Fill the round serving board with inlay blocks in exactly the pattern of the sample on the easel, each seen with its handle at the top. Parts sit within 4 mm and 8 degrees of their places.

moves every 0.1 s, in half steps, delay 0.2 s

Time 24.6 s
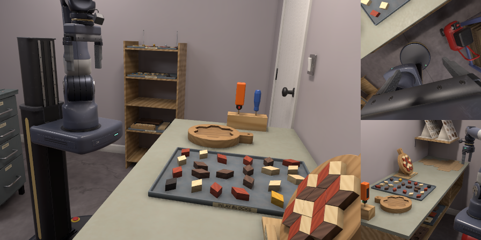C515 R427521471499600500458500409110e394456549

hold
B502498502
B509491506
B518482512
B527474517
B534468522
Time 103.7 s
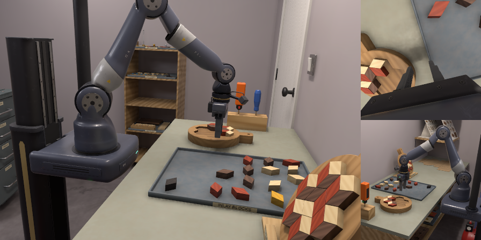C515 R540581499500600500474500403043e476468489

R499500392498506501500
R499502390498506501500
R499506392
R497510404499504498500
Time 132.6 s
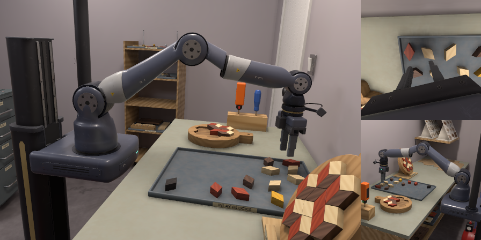C515 R594584462500600500508500400043e512507472

R504512492499498498500
hold
hold
hold
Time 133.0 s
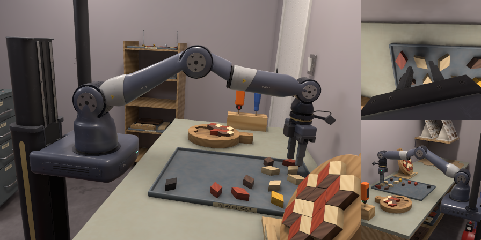C515 R596588459500600500510500401043e514511471

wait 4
R498498501
hold
hold
hold
R497514500
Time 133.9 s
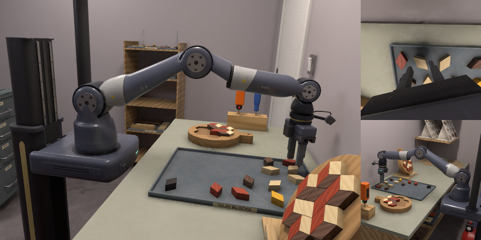C515 R596588459500600500510500401043e514511471

R496528498
R496528498
R497520500
R497510500
hold
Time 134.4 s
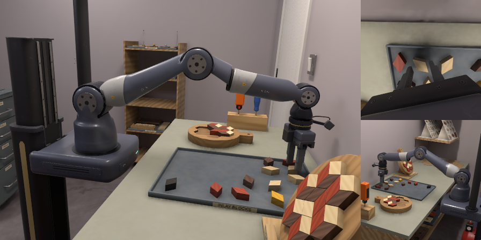C515 R596593459500600500510500401043e515513471

hold
R498498501500500500460
R498498501500500500460
R499498498500500500462
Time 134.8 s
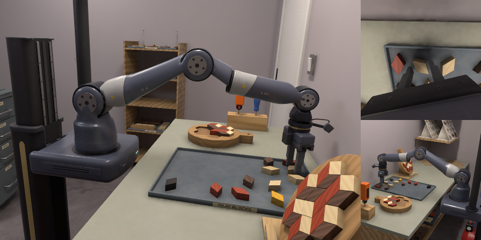C515 R596594459500600500510500401043e515513471

hold
R497498500
hold
hold
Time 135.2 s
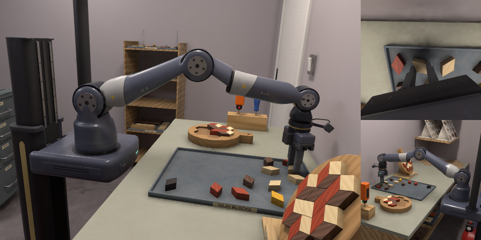C515 R596594459500600500510500401028e515514471

hold
R499484498
R497468500
R494450505500494500500
R486440515500488500500
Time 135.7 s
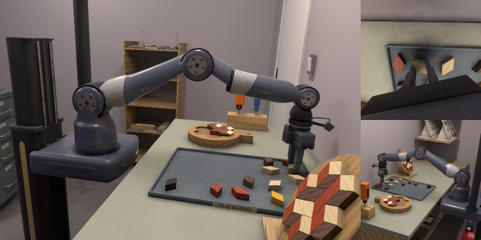C515 R596592459500600500510500401027e515513471

R468442541500484500500
R448456565500482500500
R436470583500480500500
R433484585500478500500
